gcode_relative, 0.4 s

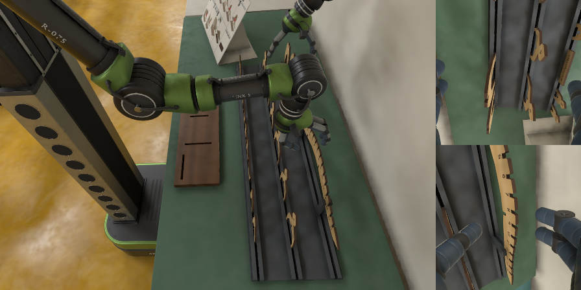R 657 -196 189, 50 0 -86, 86 0 50, 57, tips 0 -37 145, 12 37 146, -12 37 146. L 661 168 217, 0 0 -100, -100 0 0, 126, tips 0 75 145, 12 -74 147, -12 -74 147. Base. Camera 451 -653 810, -6 59 -80, 100 0 -7

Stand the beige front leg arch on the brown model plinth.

T1 G91 G1 X-4.9 Y-8.2 Z-0.8 A-0.1 B-0.7 C0.0 S57.4
T2 G91 G1 X2.7 Y13.2 Z-3.9 A0.1 B-1.8 C0.0 S124.8
T2 M100 (thumb) 0.0 -7.0 0.0
T2 M100 (index) 0.0 7.0 0.0
T2 M100 (middle) 0.0 7.0 0.0
